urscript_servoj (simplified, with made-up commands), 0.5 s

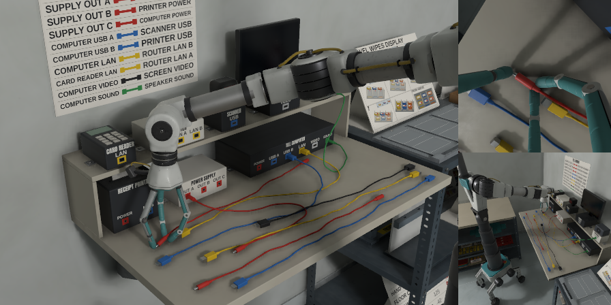R joints 72 20 -89 42 -95 71 -51, 685 -132 862, 2 5 -100, -29 -95 -6, 26, tips 0 -41 200, 7 4 199, -7 4 199. Torso joints 483. Base. Camera 107 860 1621, 35 -84 -42, -93 -38 -1
servoj([1.2557, 0.3536, -1.5583, 0.7261, -1.6582, 1.2478, -0.8945])
rq_move(217)
set_thumb([0.000, -0.041, 0.200])
set_index([0.007, 0.004, 0.199])
set_middle([-0.007, 0.004, 0.199])
set_torso([0.483])
set_base([0.000, 0.000, 0.0000])

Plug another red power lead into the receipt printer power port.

servoj([1.1916, 0.4838, -1.4731, 0.8525, -1.5797, 1.1380, -0.9362])
rq_move(218)
set_thumb([0.000, -0.040, 0.199])
set_index([0.008, 0.005, 0.199])
set_middle([-0.007, 0.004, 0.200])
